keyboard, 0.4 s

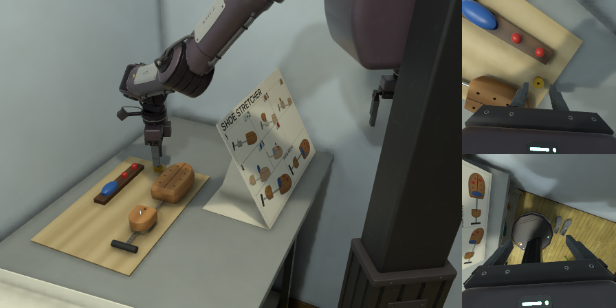R 441 515 1013, 1 100 0, 100 -1 -4, 110. L -204 681 1085, 0 100 0, -4 0 100, 43. Camera 734, 1 52 85, 100 -2 0

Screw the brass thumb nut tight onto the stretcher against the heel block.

L> d1 f2 s1
